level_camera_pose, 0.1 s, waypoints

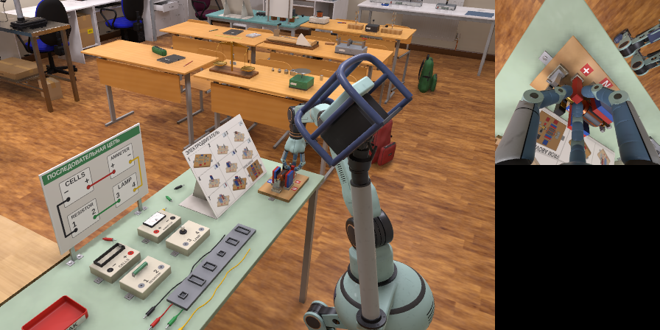R 209 968 1636, -2 100 0, -24 -1 -97, 19, tips 0 -17 145, 14 8 145, -17 10 145. Base. Camera 1054, 0 51 86, 100 -1 0
R552742659498600500476499403019t500500500i500500500m500500500 B500500500

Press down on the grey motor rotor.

R552741659498600500476499403021i502501500m499500501
